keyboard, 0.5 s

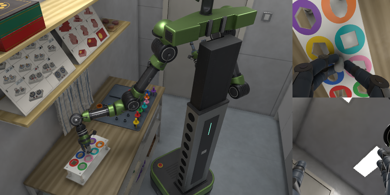R 376 770 1622, -9 -98 17, 49 -19 -85, 126, tips 0 -75 146, 12 74 147, -12 74 147. L -362 1223 967, -2 100 1, 65 2 -76, 7, tips 0 12 146, 12 -12 146, -12 -13 147. Base. Camera 2122, 1 63 78, 100 -1 0

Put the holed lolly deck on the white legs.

L> f1 z15 thumb 0 17 3 index 0 -14 2 middle 0 -15 2
